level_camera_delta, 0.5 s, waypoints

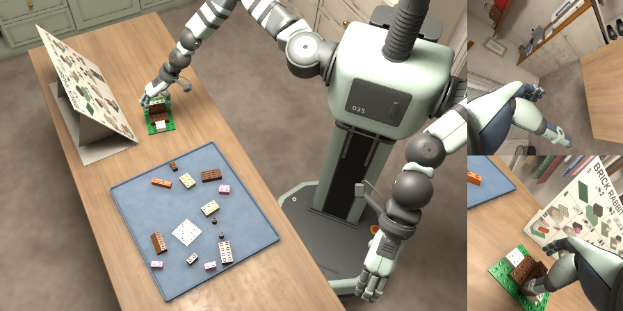R -250 1196 1049, 1 100 0, -95 1 -31, 65, tips 13 3 105, 20 81 106, 5 81 105, -9 34 55. L 269 890 345, 0 100 0, 41 0 91, 81, tips 13 10 103, 18 -89 104, 3 -89 105, -11 -90 102. Base. Camera 1280, 0 82 58, 100 0 0

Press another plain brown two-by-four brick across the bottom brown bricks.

R584498316500440500506t500495500i500500500m500500500r500500501 L500500500 B500500500
